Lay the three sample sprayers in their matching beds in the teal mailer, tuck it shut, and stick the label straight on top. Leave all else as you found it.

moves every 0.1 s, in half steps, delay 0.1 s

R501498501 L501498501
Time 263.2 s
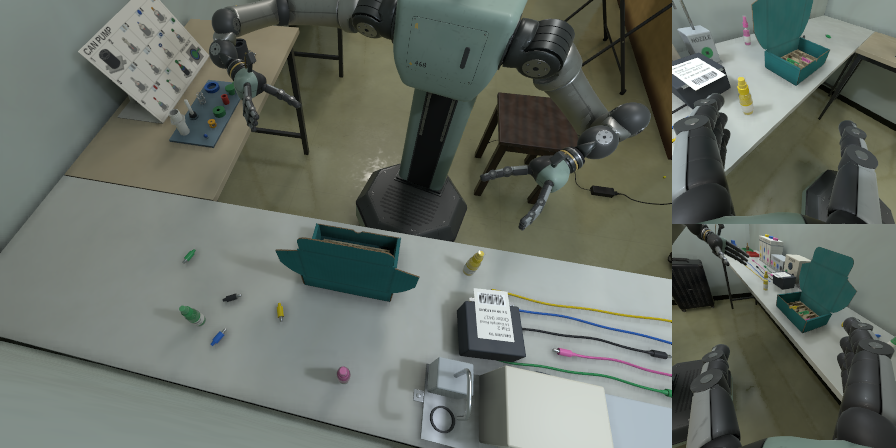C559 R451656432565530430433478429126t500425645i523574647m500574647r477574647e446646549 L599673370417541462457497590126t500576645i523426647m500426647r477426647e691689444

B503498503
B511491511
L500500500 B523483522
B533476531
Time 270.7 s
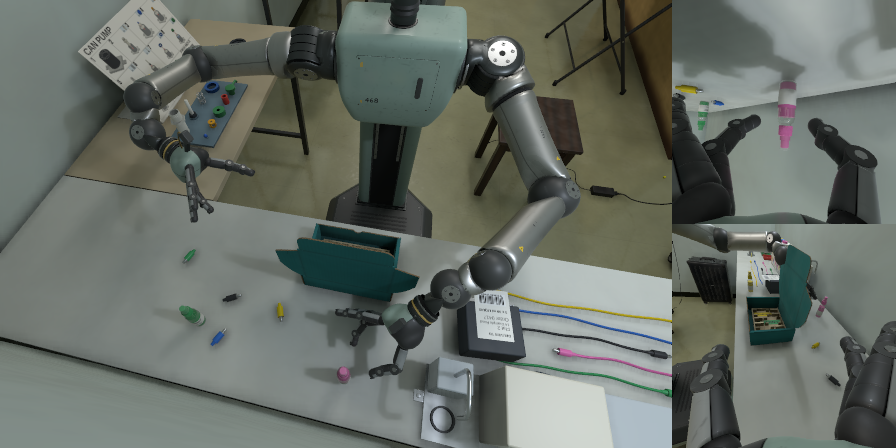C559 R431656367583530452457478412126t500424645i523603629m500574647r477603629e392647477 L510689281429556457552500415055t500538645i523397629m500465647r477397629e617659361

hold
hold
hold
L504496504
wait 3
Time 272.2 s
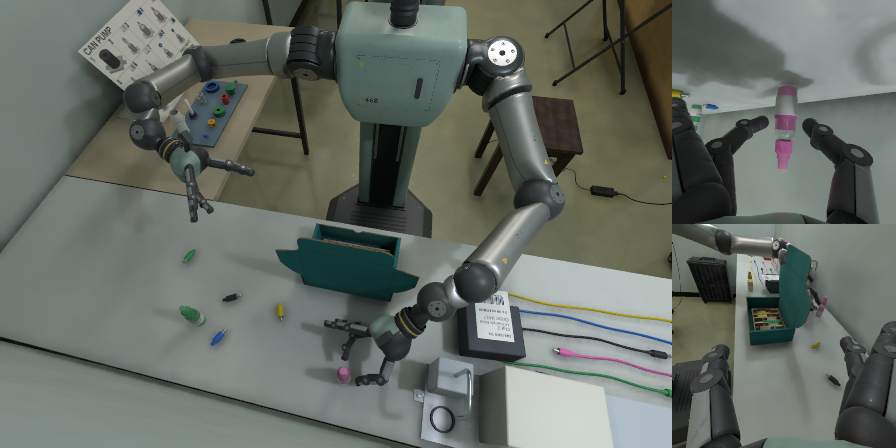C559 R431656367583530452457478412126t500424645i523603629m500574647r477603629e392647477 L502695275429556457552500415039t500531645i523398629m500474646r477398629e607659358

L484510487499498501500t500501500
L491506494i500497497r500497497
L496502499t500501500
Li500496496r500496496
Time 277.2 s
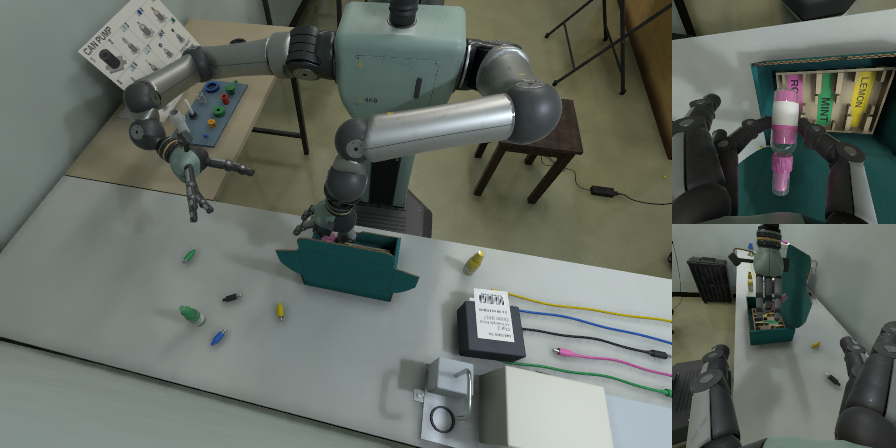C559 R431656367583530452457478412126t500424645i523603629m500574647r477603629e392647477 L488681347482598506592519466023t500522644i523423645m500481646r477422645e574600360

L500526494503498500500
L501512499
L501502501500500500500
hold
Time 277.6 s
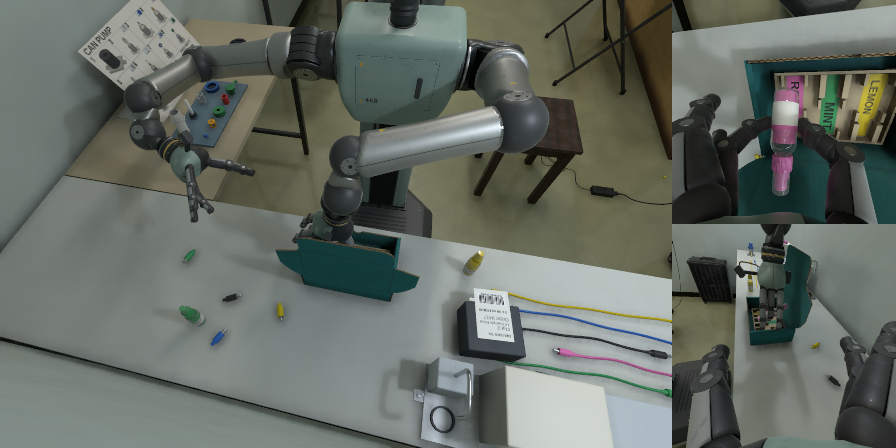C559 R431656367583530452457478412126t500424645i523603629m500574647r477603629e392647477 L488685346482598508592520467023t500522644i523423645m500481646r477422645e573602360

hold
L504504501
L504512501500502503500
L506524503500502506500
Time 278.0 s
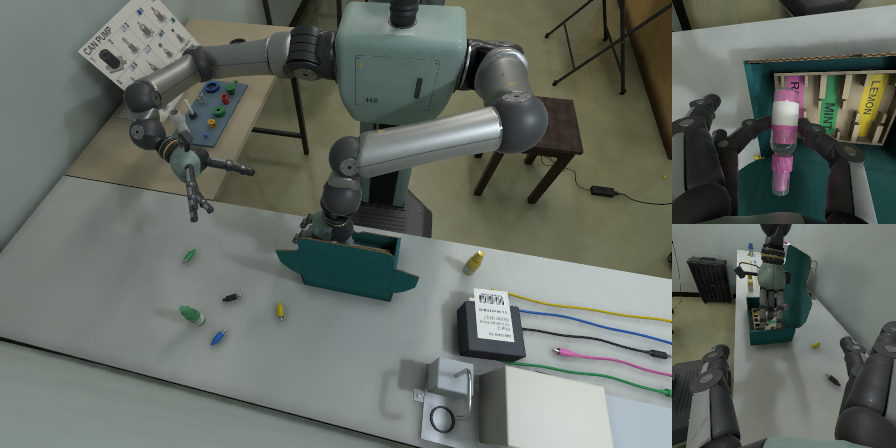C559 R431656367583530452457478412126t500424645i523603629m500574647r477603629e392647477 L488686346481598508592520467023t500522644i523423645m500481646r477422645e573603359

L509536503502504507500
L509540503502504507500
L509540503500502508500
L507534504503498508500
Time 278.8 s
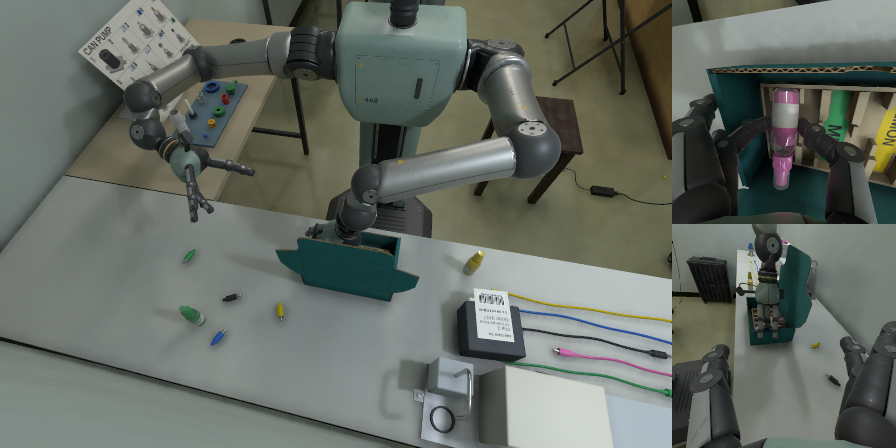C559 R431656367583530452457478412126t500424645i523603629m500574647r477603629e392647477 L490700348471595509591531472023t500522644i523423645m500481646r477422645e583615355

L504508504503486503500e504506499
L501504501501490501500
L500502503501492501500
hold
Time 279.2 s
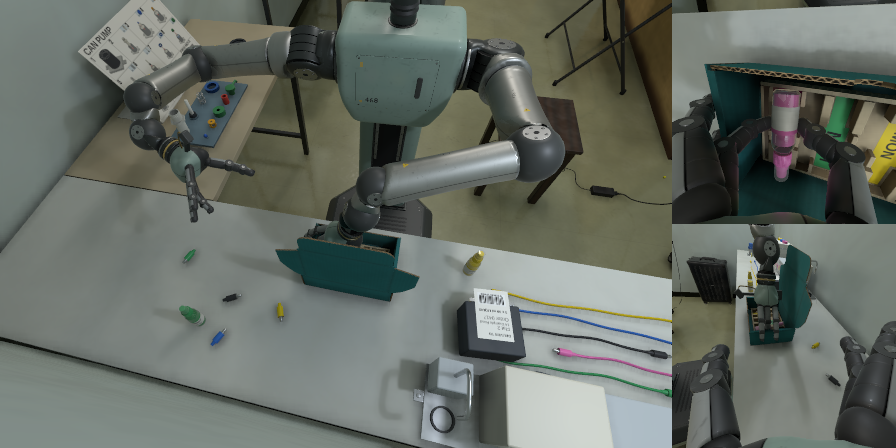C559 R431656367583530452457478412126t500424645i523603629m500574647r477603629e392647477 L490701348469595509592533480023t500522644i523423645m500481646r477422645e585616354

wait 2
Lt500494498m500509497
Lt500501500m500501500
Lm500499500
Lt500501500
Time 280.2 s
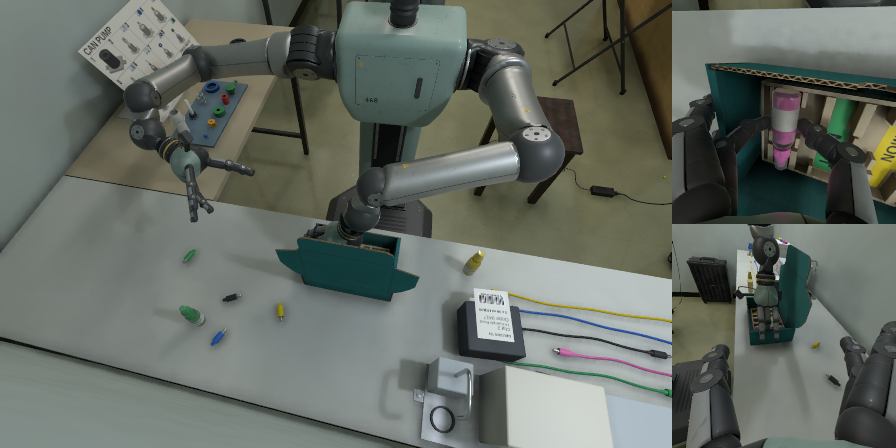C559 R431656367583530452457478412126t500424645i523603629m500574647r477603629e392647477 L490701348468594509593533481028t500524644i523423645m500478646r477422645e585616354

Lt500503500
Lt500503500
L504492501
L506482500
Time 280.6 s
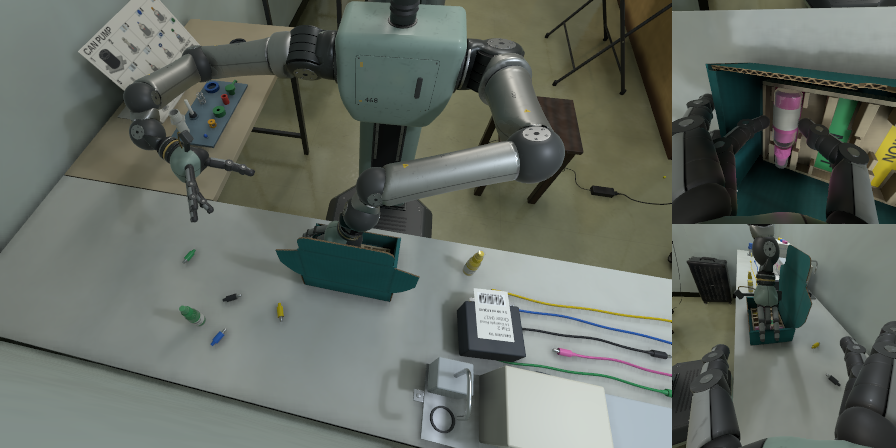C559 R431656367583530452457478412126t500424645i523603629m500574647r477603629e392647477 L490701348469595509593533481033t500526644i523420644m500476646r477419644e585616354

L506462500i500497498r500497498
L507438501t500500501i500488493r500488493
L508422500i500486492m500499500r500485491
L510420498i500484490r500484490
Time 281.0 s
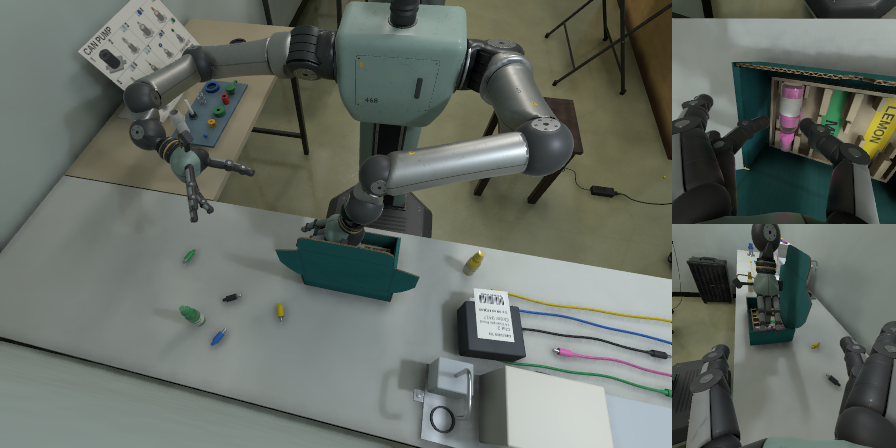C559 R431656367583530452457478412126t500424645i523603629m500574647r477603629e392647477 L491691348468594509593533481034t500527644i523413640m500476646r477413640e586612355

L508430497i500488492r500489492
L506450500i500492494r500493494
L504474501i500496496
hold
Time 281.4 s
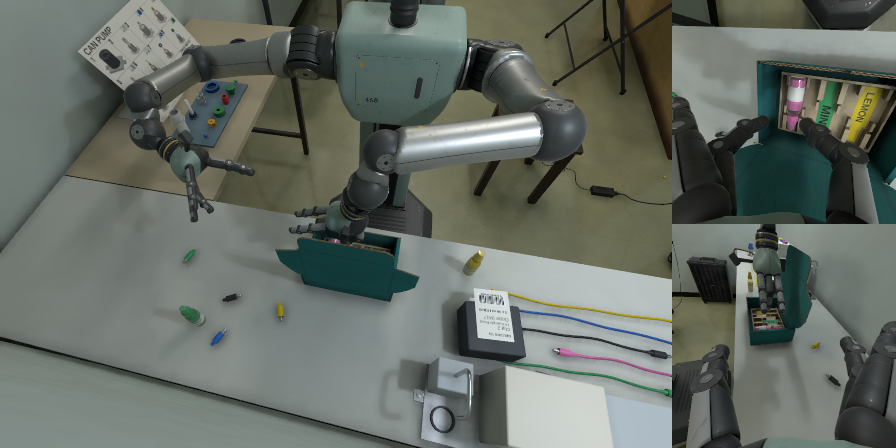C559 R431656367583530452457478412126t500424645i523603629m500574647r477603629e392647477 L492678348468595509593533481034t500527645i523399630m500475646r477400632e588604357

Li500499499r500496496
Lr500496496
hold
L504486507
L509466517e504478507
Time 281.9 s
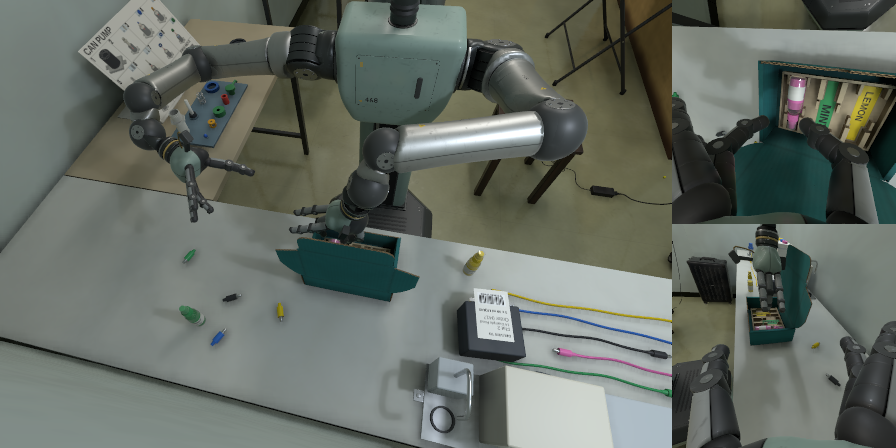C559 R431656367583530452457478412126t500424645i523603629m500574647r477603629e392647477 L492678348469595509593533481034t500527645i523398629m500475646r477401632e588604357

L527462521504490504500e533484504
L554478516511476508500
L579498507517466514500
L592510500521458518500
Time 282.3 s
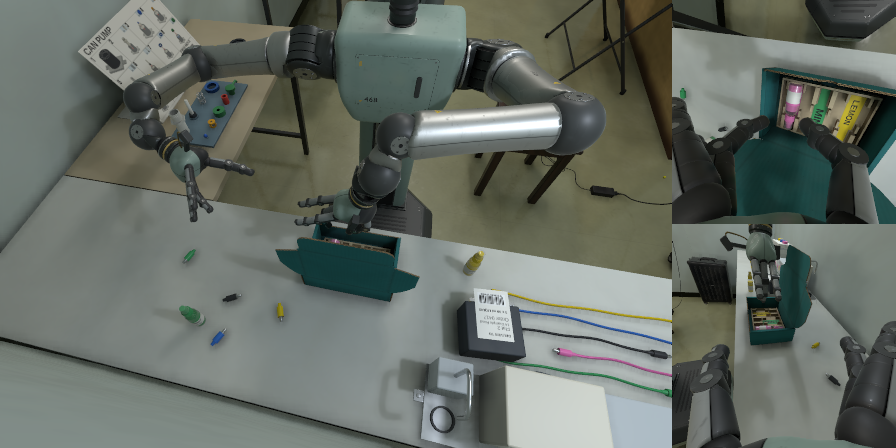C559 R431656367583530452457478412126t500424645i523603629m500574647r477603629e392646477 L500672351463593510593537494035t500527645i523398629m500475646r477401632e604605357

L595516500523456520500
L592518503521456518500e631558532
L591516502521456518500e629550548
L592514497523456520500
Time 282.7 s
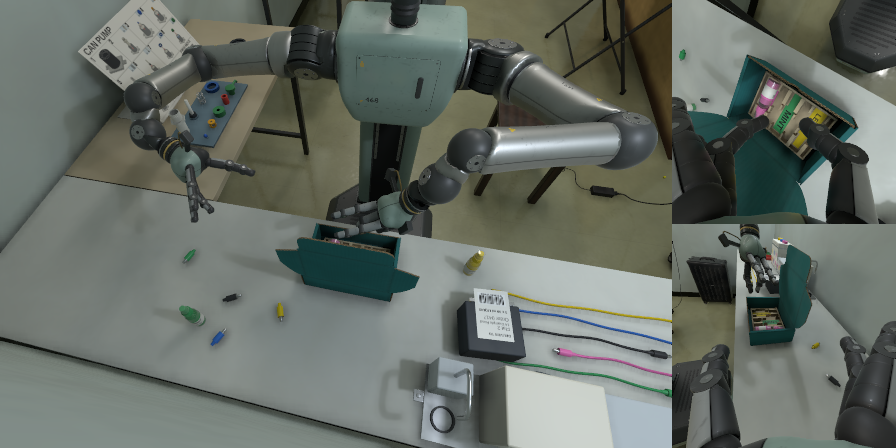C559 R431656367583530452457478412126t500424645i523603629m500574647r477603629e392647477 L520675351447584509582548531035t500527645i523398629m500475646r477401632e634618364

L588510490523456520500
L583508483523456520500
L573502476524458518500
L569496469526458519500
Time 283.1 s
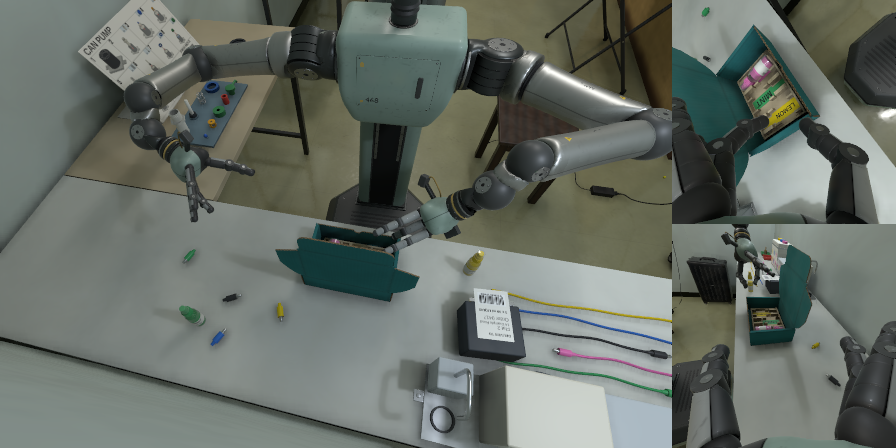C559 R431656367583530452457478412126t500424645i523603629m500574647r477603629e392647477 L536677349435576503562551560035t500527645i523398629m500475646r477401632e652626376

L563490461526458519500
L557486455526460519500
L554482447527460521500
L550480443527460521500
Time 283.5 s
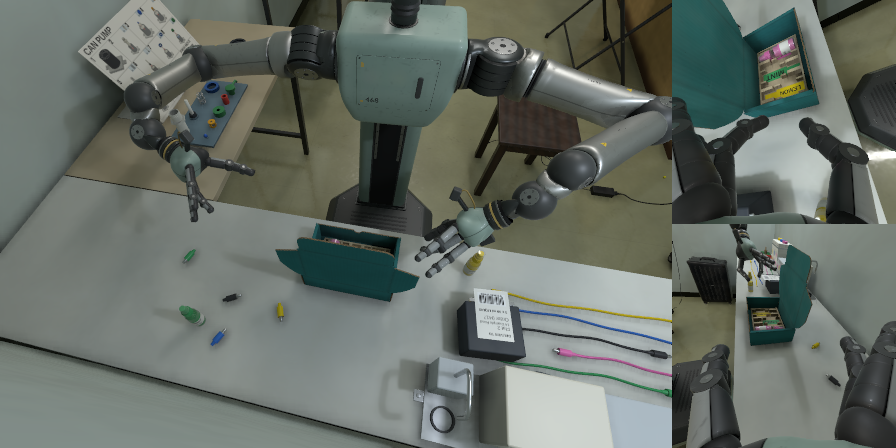C559 R431656367583530452457478412126t500424645i523603629m500574647r477603629e392647477 L550675340424565495532543584035t500527645i523398629m500475646r477401632e664631390

L543478444526460519500
L542476446526462519500
L535480456521470515500
L524488470514480511500
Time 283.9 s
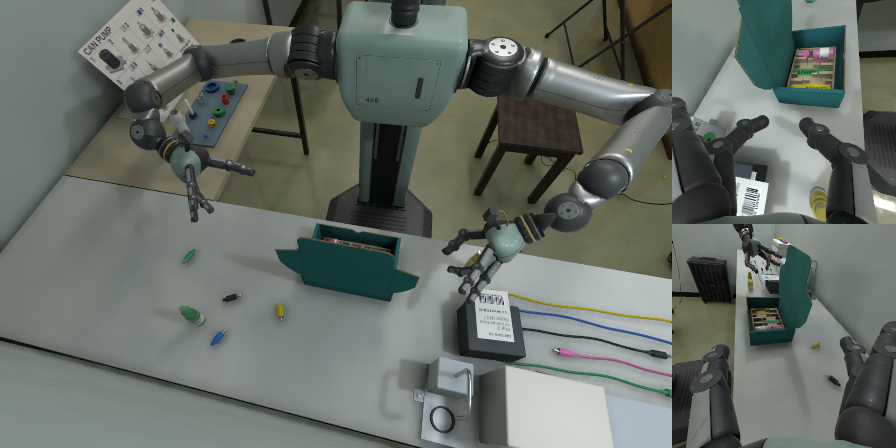C559 R431656367583530452457478412126t500424645i523603629m500574647r477603629e392647477 L561670326418554483496524597035t500527645i523398629m500475646r477401632e669632398

L513492484507488507500
L507496496
hold
hold
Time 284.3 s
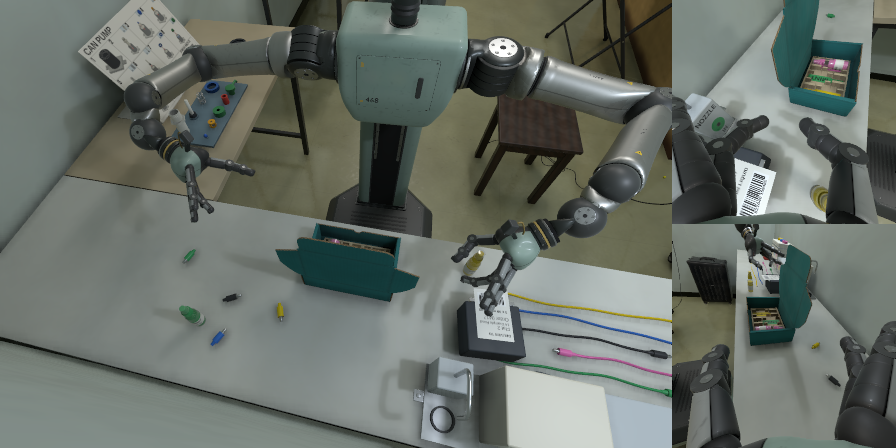C559 R431656367582530452457478412126t500424645i523603629m500574647r477603629e392647477 L563668322417552479487519597035t500527645i523398629m500475646r477401632e670633399

hold
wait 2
L499500501
hold
hold
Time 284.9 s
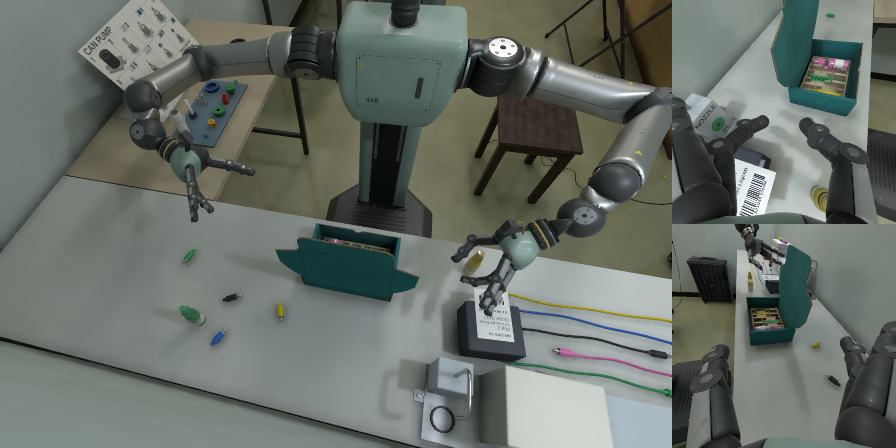C559 R431656367582530452457478412126t500424645i523603629m500574647r477603629e392647477 L563669322417552479488519597035t500527645i523398629m500475646r477401632e670633399

hold
R501496501 L500496503e500492497
R501490501 L500490503e500486497
R500482503e499482499 L501482501e499480499
R500476503e499476499 L503476503e499474499
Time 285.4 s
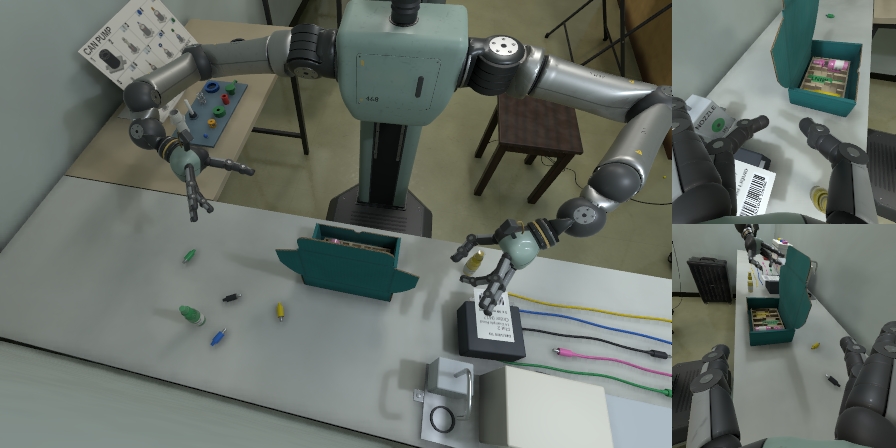C559 R431654367583530452457478412126t500424645i523603629m500574647r477603629e392644477 L563667322417552479488519597035t500527645i523398629m500475646r477401632e670630399

R501466501e499466499 L501464501e499466499
R503456503e500462497 L501458501e499464496
R501452504e500460497 L501454501e499462496
R501450501e500454497 L500450503e499458496
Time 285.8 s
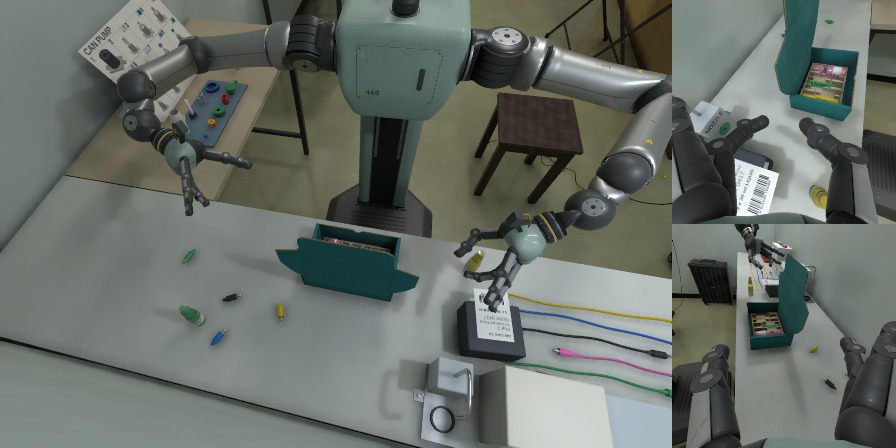C559 R431648367582530452457478412126t500424645i523603629m500574647r477603629e392639477 L563661322417552479488519597035t500527645i523398629m500475646r477401632e670624399

R501452501e499452499 L500450503e497456497
R501456501e499456499 L501456501e499458499
R500462503e499462499 L501462501e499464499
R500466503e499464499 L501468501e499468499
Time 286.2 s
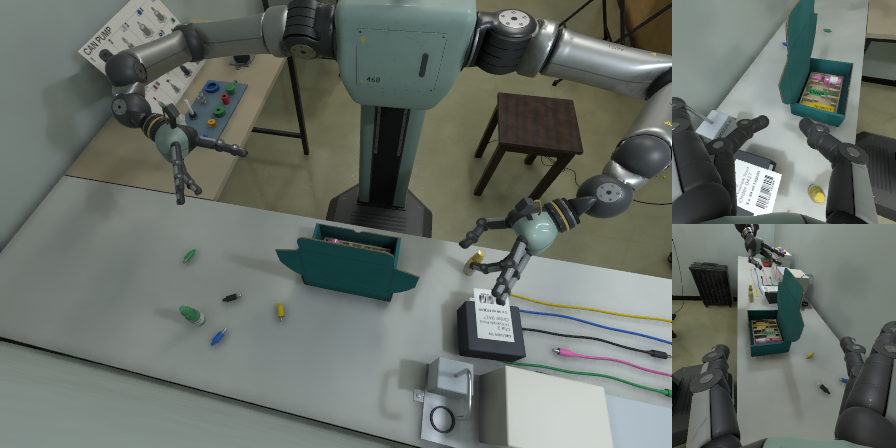C559 R431636367582530452457478412126t500424645i523603629m500574647r477603629e392628476 L563649322417552479487519597035t500527645i523398629m500475646r477401632e670613399

R503468503e500466497 L501468501e497468497
R503462503e500462497 L501462501e499462499
R500456503e499456499 L500458503e499458499
R500458503e499456499 L500456503e499462499
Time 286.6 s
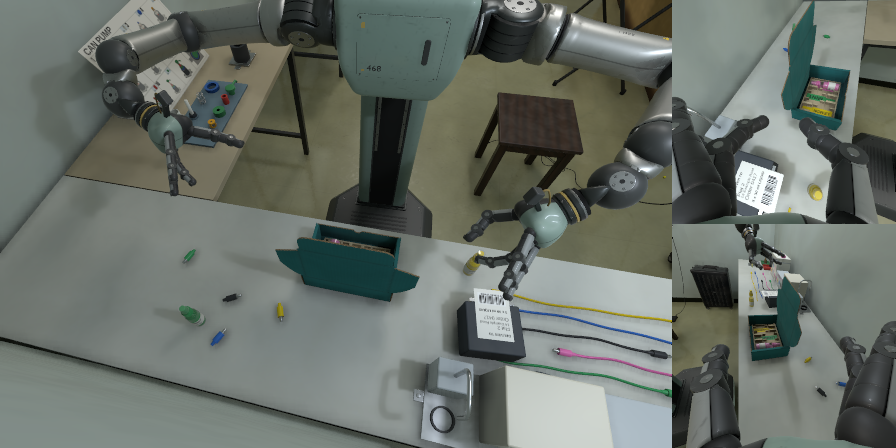C559 R431629367583530452457478412126t500424645i523603629m500574647r477603629e392620476 L563642322417552479487519597035t500527645i523398629m500475646r477401632e670604399

R501462501e499460499 L503462503e499462496
R501460501e499460499 L501462501e499462499
R503464503e499464499 L501464501e499468499
R503468503e500466497 L501468504e499470499
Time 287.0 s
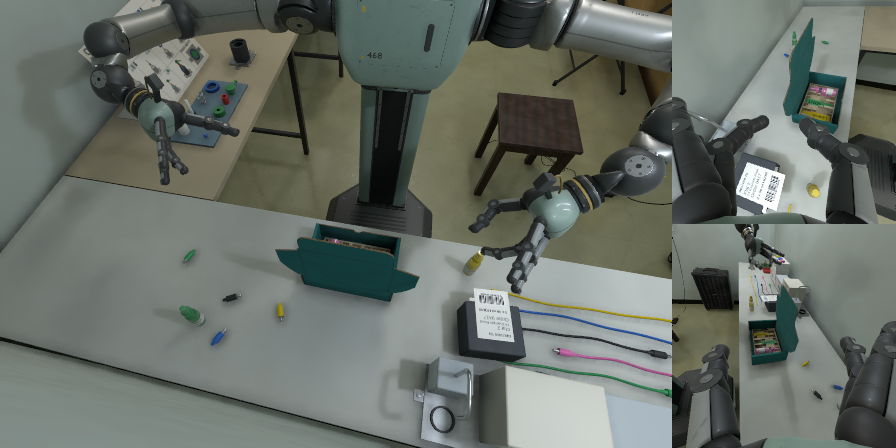C559 R431620367582530452457478412126t500424645i523603629m500574647r477603629e392611477 L563633322417552479487519597035t500527645i523398629m500475646r477401632e670597399

R500462503e500460497 L501462504e499462499
R500456503e499452499 L501456501e499456496
R500452503e499450499 L501450501e499454496
R503452503e499454499 L501454501e499456496
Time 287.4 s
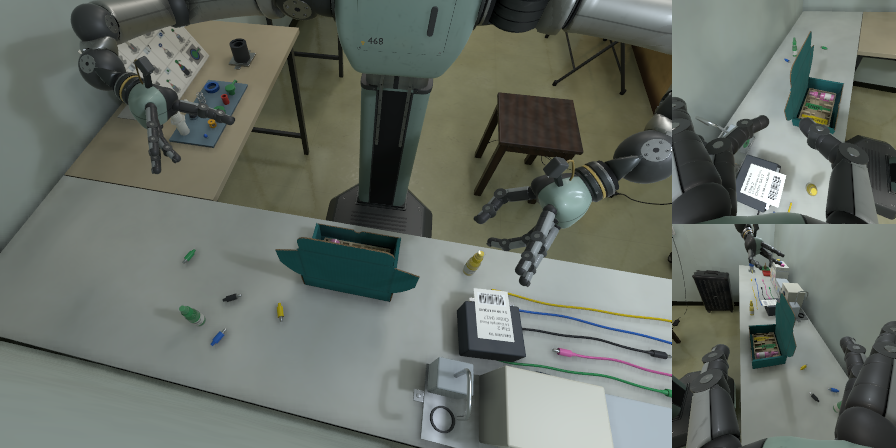C559 R431613367583530452457478412126t500424645i523603629m500574647r477603629e392605476 L563626322417552479488519597035t500527645i523398629m500475646r477401632e670590399

R501456501e499456499 L501458501e499458496
R501462501e499460499 L500462503e499462496
R501462501e499462499 L500462503e499464496
R501466504e500466497 L503466503e499468499
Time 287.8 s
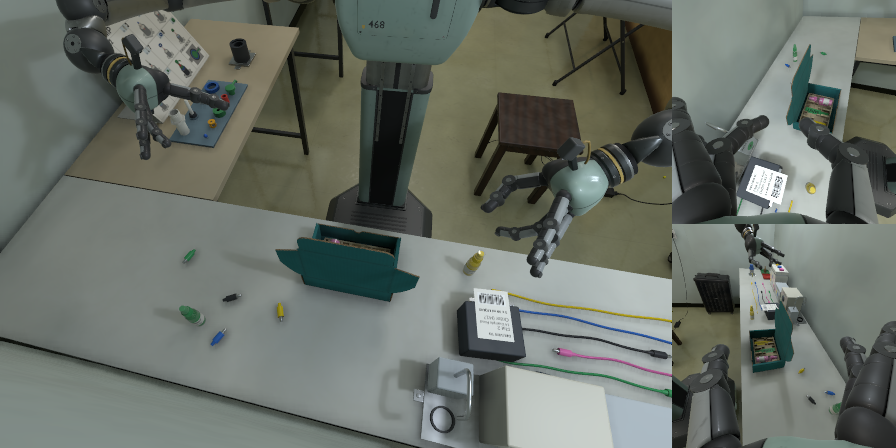C559 R431603367582530452457478412126t500424645i523603629m500574647r477603629e392594477 L563615322417552479488519597035t500527645i523398629m500475646r477401632e670579399

R501462504e500460497 L503462503e499464499
R501456501e499452499 L501458501e499456496
R501456501e499454499 L501456501e499458496
R501458504e499460499 L501458501e499462496
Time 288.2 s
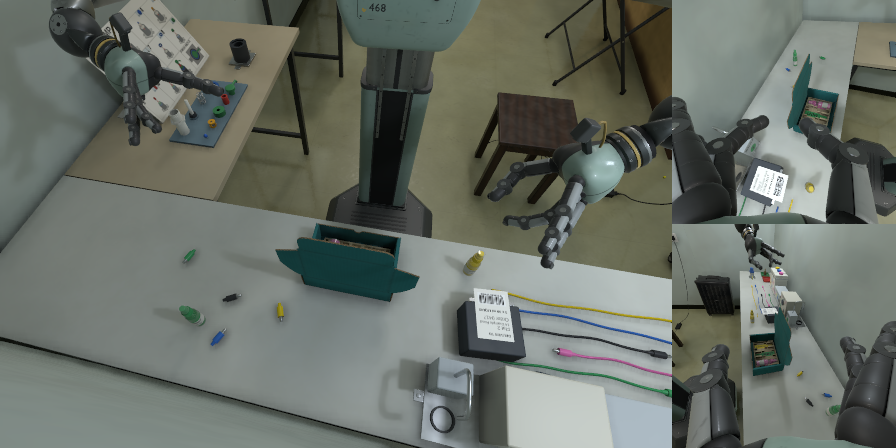C559 R431594367582530452457478412126t500424645i523603629m500574647r477603629e392585476 L563607322417552479488519597035t500527645i523398629m500475646r477401632e670570399

R501460504e499460499 L500462503e497462497
R501464501e499458499 L500464503e497462497
R501470501e500460500 L501470504e499464499
R501480504e500470500 L503480503e499472499
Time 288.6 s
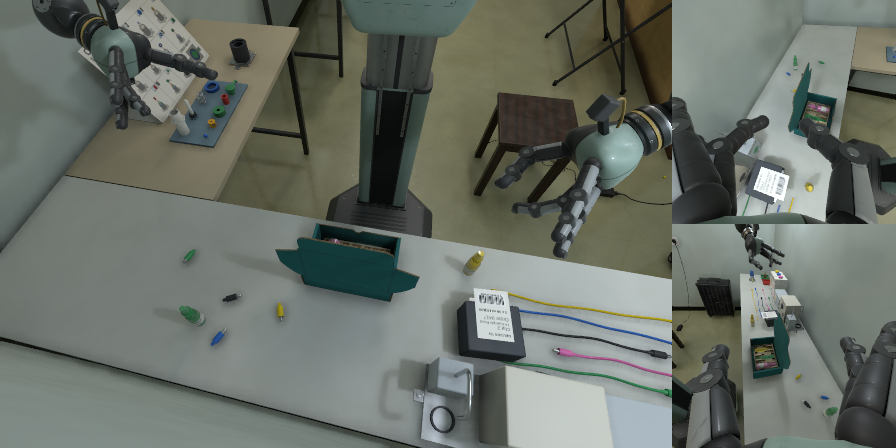C559 R431586367583530452457478412126t500424645i523603629m500574647r477603629e392577477 L563599322417552479488519597035t500527645i523398629m500475646r477401632e670562399

R501488504 L501488501
hold
hold
R501496501
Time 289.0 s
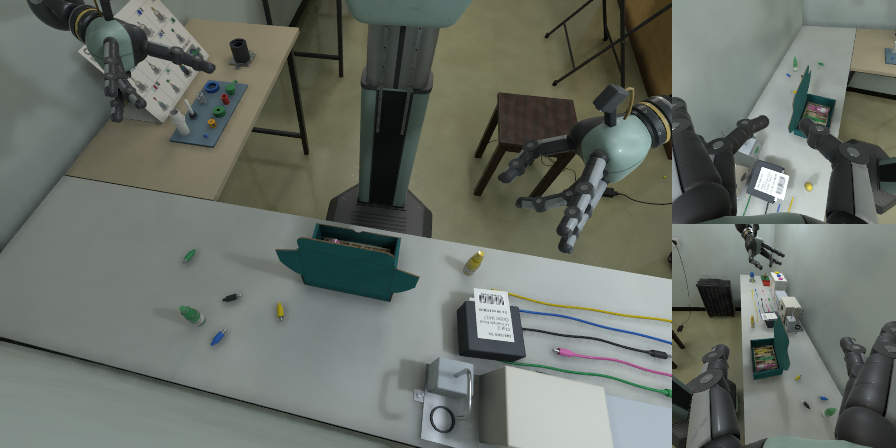C559 R431585367582530452457478412126t500424645i523603629m500574647r477603629e392575477 L563597322417552479488519597035t500527645i523398629m500475646r477401632e670560399

hold
hold
B497499499
B486494494
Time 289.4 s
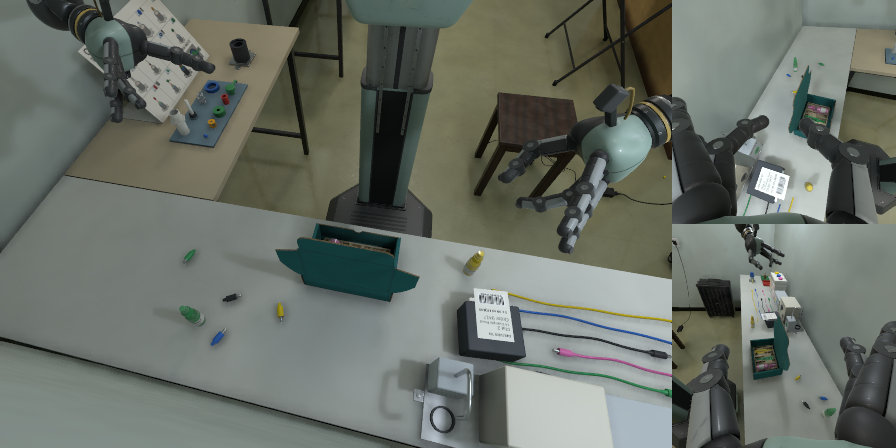C559 R431584367582530452457478412126t500424645i523603629m500574647r477603629e392575477 L563597322417552479488519597035t500527645i523398629m500475646r477401632e669560399

B473488489
B465484487
L495488520 B468486488
B481491492
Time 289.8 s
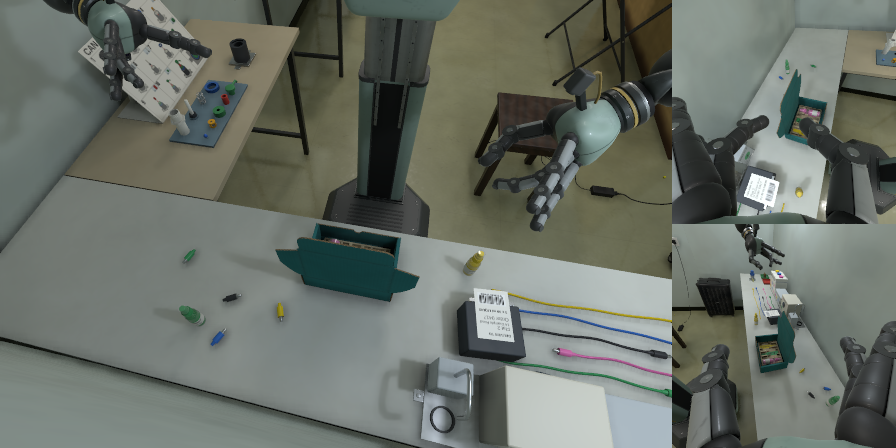C559 R424584386581530449454478414126t500424645i523603629m500574647r477603629e390576496 L554596337416552482491519598035t500527645i523398629m500475646r477401632e664560409

hold
hold
hold
hold
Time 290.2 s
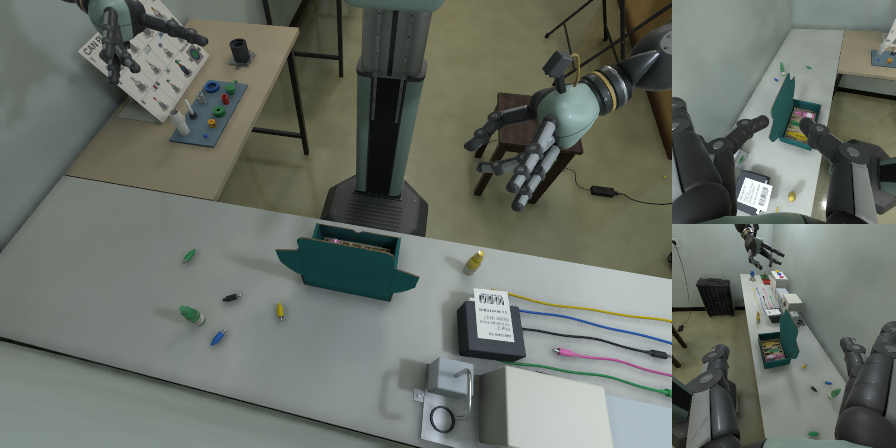C559 R424585385580530449454479414126t500424645i523603629m500574647r477603629e389575498 L554598335416552483491518598035t500527645i523398629m500475646r477401632e663560409

hold
hold
hold
hold
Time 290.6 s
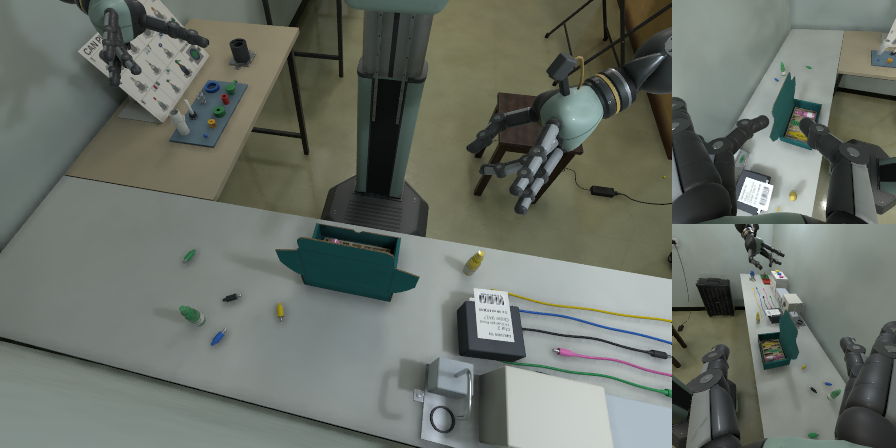C559 R423584388580530449453478414126t500424645i523603629m500574647r477603629e389576498 L553597338416552482491519598035t500527645i523398629m500475646r477401632e663560409

hold
L504504496m500499500
L509510506499494501500t500504500m500496500
L511522514500486503500t500507500m500492500
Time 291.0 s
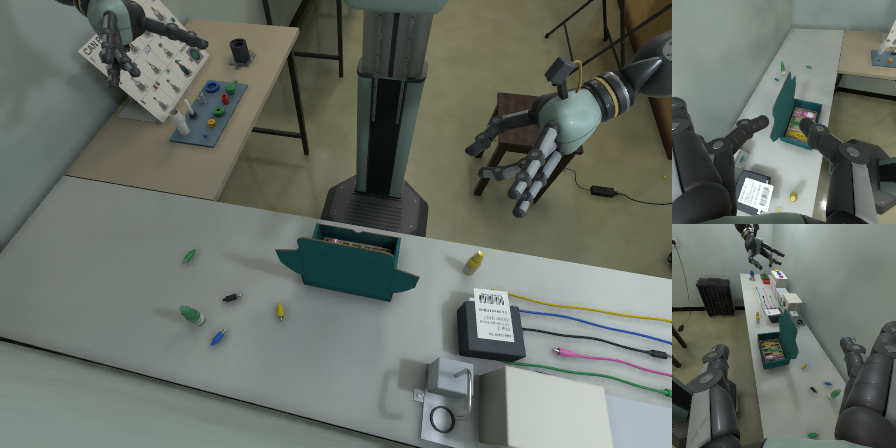C559 R423585386580530449453479414126t500424645i523603629m500574647r477603629e389575498 L554599336417552481490519598036t500528645i523398629m500474646r477401632e664560410

L519546521501476504500t500510500m500491500
L526568519500466506500
L530582518500460506500
L531590519500458506500
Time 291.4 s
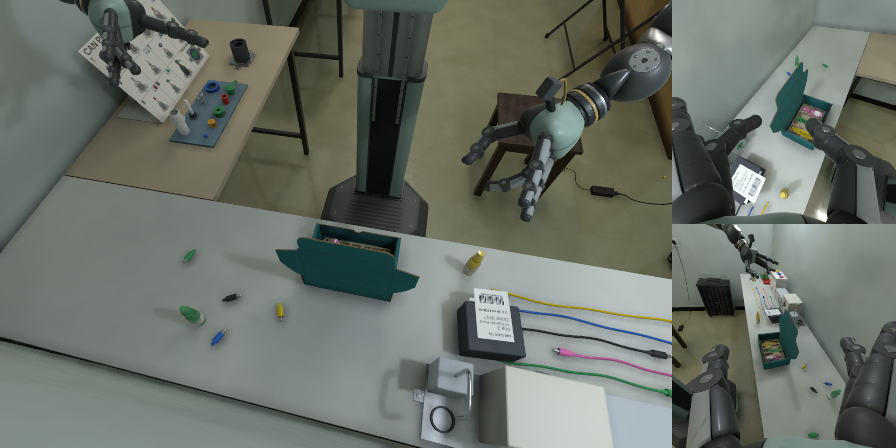C559 R423584387580530449453478414126t500424645i523603629m500574647r477603629e389575498 L558612340421549462467518593053t500536645i523398629m500466646r477401632e668563420

L531594522500458508500
L529590522500458508500
L529588522502458507500
L529590522500460506500
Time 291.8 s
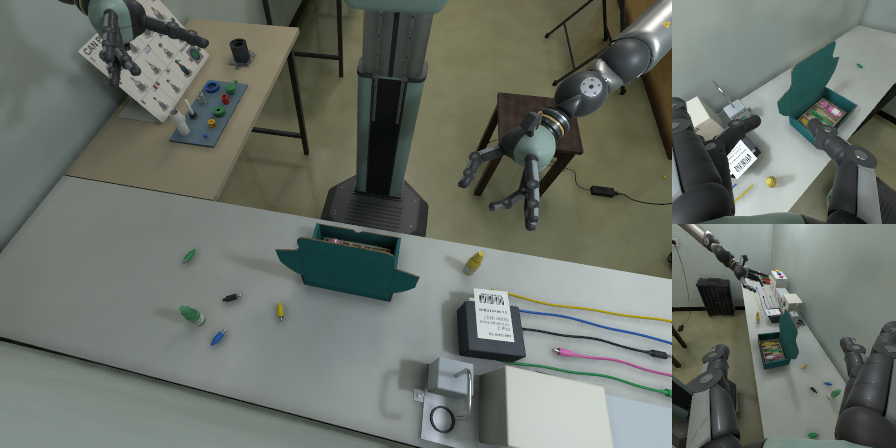C559 R423584387580530449453478414126t500424645i523603629m500574647r477603629e389575498 L565632343435545440438514577054t500537645i523398629m500465646r477401632e670566425

L527590521500460506500
L527590518502460507500
L527590518502462507500e470566459
L526590519500462506500
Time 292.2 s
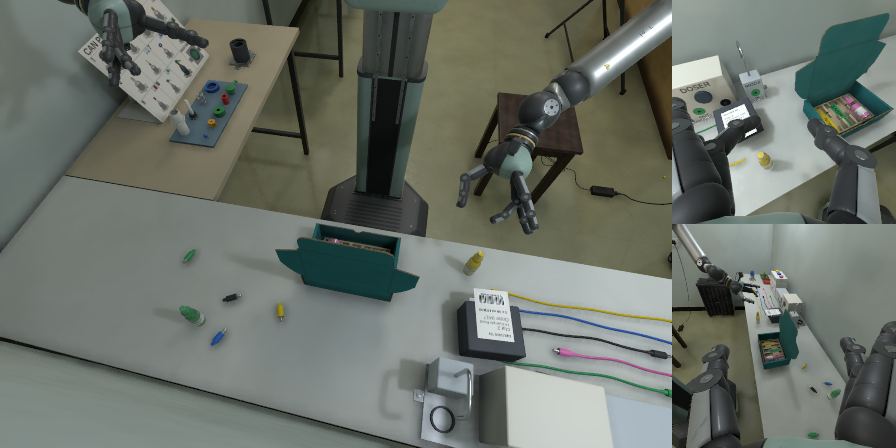C559 R423584387580530449453478414126t500424645i523603629m500574647r477603629e389575498 L571653347453544424418509556054t500537645i523398629m500465646r477401632e666577419

L524588518499464507500
R501498504 L523588520500464506500
L521590518500464506500
L521588515500464506500e440594489
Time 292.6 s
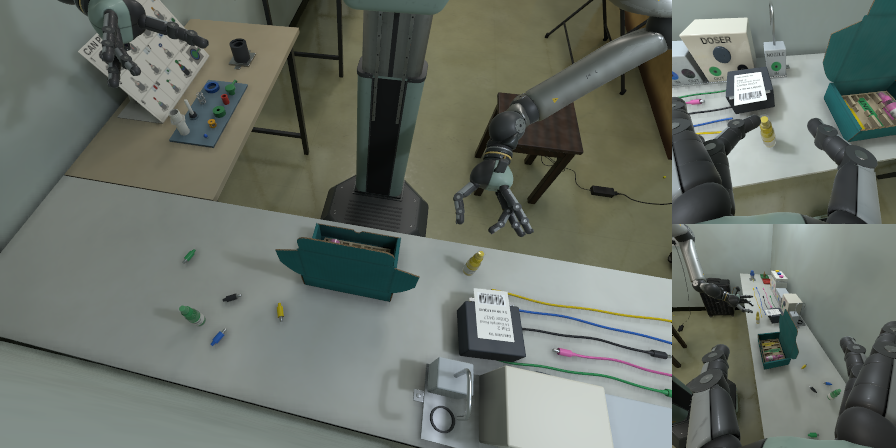C559 R423584387580530449453478414126t500424645i523603629m500574647r477603629e389575498 L577673351473543414405505532054t500537645i523398629m500465646r477401632e656597414

L523582514500464506500e439586497
L519578512500468506500e446580515
L513558510500476506500e465562527
L510534507500484503500e481540526
